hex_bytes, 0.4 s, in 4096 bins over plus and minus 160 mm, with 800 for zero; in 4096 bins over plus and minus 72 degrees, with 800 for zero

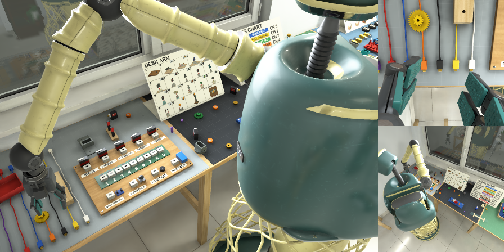R -452 861 587, 0 100 0, 95 0 32, 63. Base. Camera 1017, 0 66 75, 100 0 0

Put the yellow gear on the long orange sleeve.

8537AB8058008008006F5800800800
